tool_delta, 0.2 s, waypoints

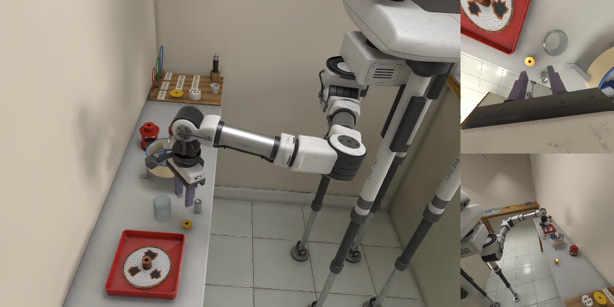R -70 703 678, -4 100 -4, -60 0 80, 40. Camera 801, 5 63 78, 100 -7 0

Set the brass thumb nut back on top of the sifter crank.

R504478533498494508500
